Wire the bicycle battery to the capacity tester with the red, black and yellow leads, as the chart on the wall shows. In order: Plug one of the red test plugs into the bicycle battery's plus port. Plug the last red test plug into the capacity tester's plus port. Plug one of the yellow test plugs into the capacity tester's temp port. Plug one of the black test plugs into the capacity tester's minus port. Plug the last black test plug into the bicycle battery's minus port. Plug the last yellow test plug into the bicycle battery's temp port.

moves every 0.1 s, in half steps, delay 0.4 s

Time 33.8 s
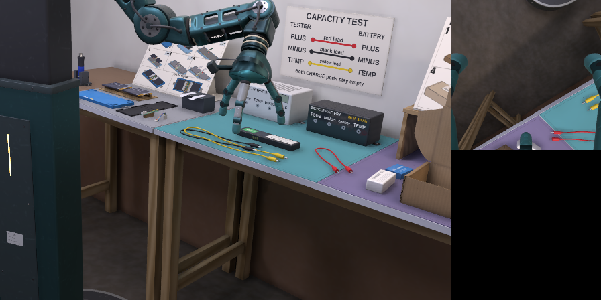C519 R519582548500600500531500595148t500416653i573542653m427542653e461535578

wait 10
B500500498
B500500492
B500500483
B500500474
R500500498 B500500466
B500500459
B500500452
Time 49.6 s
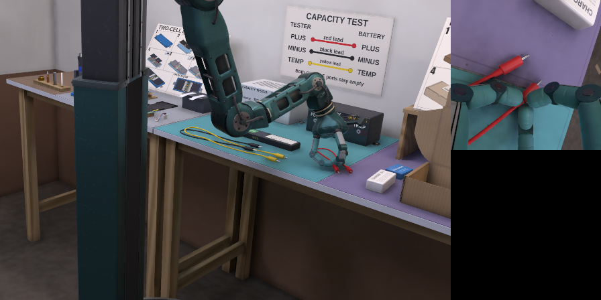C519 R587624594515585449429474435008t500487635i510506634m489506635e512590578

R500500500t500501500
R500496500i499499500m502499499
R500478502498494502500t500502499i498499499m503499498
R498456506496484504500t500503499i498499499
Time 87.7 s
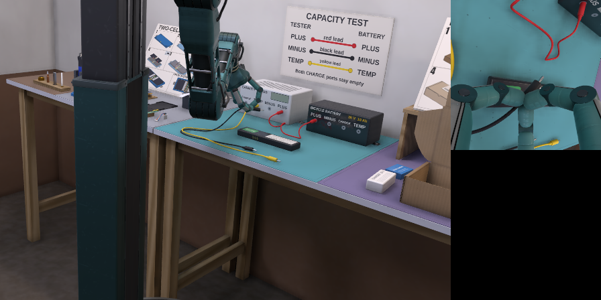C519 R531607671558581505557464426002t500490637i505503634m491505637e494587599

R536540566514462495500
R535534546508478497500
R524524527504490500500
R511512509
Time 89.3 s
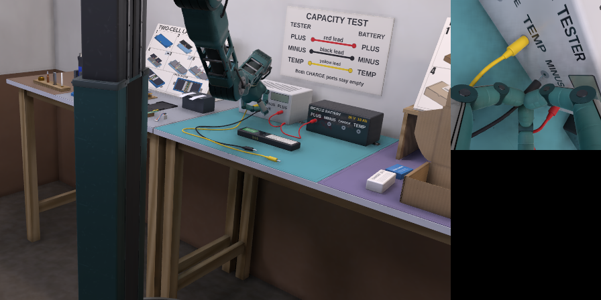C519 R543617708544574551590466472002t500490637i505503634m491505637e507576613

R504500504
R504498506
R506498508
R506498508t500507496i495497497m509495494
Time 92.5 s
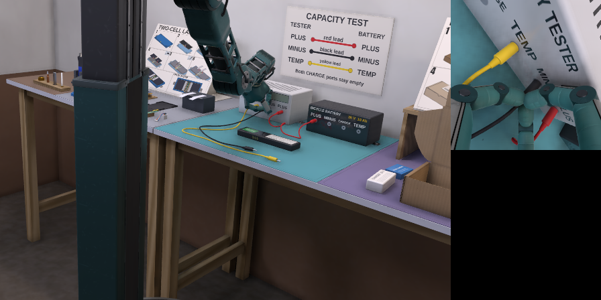C519 R546618711544574551590466472003t500489636i506503634m491505636e510572616

R487474483i502501500
R478462469498504500500i500500501
R469456452496508502500i499500500
R461460426494520502500
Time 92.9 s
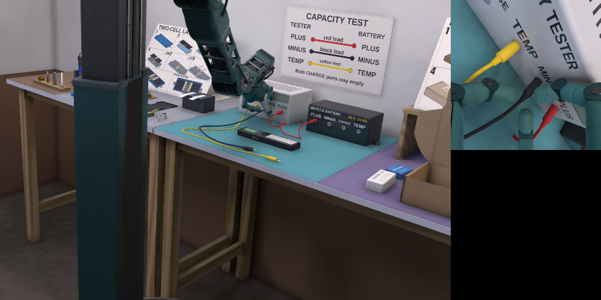C519 R545617710544574551590466472026t500478636i518510636m482511636e509574615

R460472402490534505500
R461484388488546507500
R463490384488554507500
R462496382490560507500
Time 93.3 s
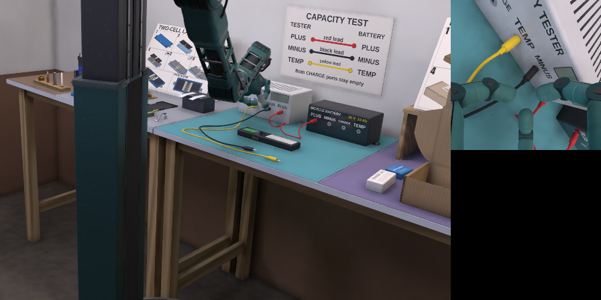C519 R540608702545575548589467468027t500479636i519511637m481511636e504580608

R464498382492564506500
R466500382494566506500
R466502380498566506500
R466506380500564506500
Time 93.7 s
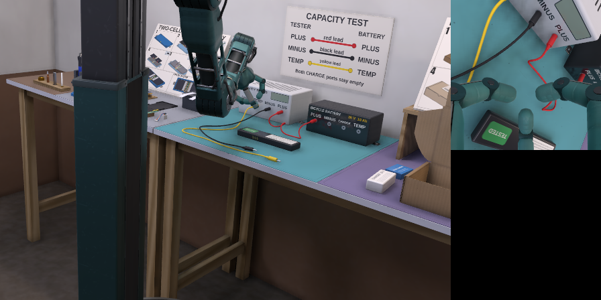C519 R532605677554580526575467443027t500479636i519511637m481511636e496588597

R470512382502560504500
R477526395504550502500
R485540415504540502500
R497550448502528502500
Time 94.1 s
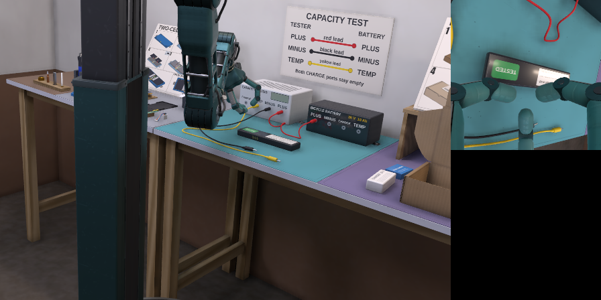C519 R525605651556583498543469415027t500479636i519511637m481511636e490593584

R505552478502518500500
R506534496
R502512500500502500500
R500500500
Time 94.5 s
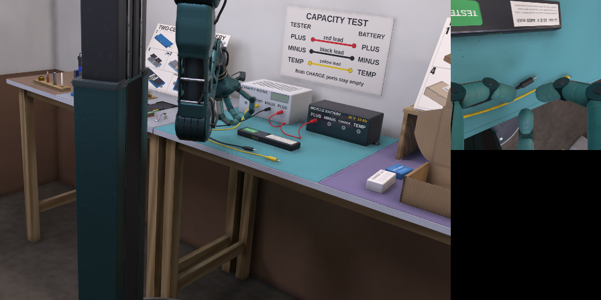C519 R521610632551585484515473405027t500479636i519511637m481511636e487595572

hold
R502502498t500502501i497498500m502499501
R510514497500504500500t500501500i498499499m502499499
R520526495500506500500t500503498i495497497m504497497
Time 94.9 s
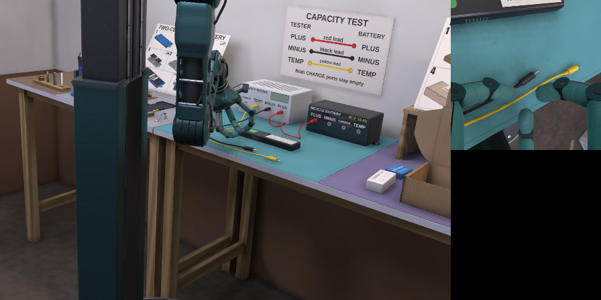C519 R521617629549585480507474404027t500479636i519511637m481511636e486596566

R524530492500506500500t500500499i499500500m501500500
R521530491500506500500t500501499i498499499m502499499
R516526493t500500502i501500502m500500502
R508520496t500500501i499499500m501499500
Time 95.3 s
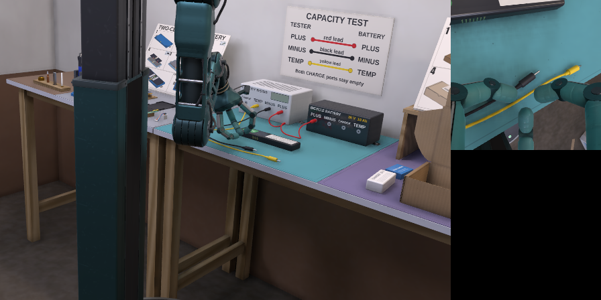C519 R523620628549585479505474404022t500480636i516509636m484510635e486596565

R502516498t500502499i496498498m503498498
R500512500t500501500i499499500m501500500
R500508500t500503499i497499499m503498499
R500506500t500500501i500500501m499500501
